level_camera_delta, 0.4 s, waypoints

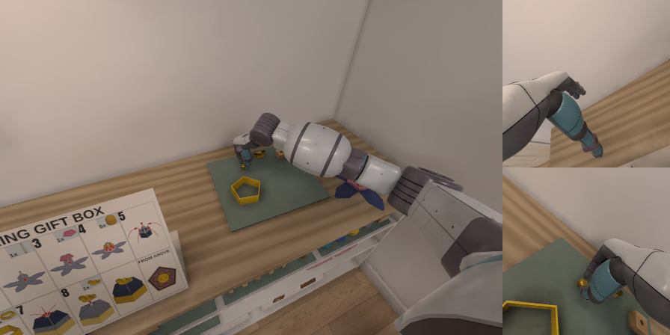R -32 604 655, 0 100 0, -53 0 85, 11, tips 21 36 153, 23 80 155, 8 54 93. L -585 268 322, 0 100 0, 41 0 -91, 119, tips 22 14 152, 30 -130 154, 6 -130 154. Base. Head -24 44. Camera 1464, 0 69 72, 100 0 0

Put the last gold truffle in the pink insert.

R500505500500500500495t500502500i500495500m500500501 L500500500 B500500500 E500500
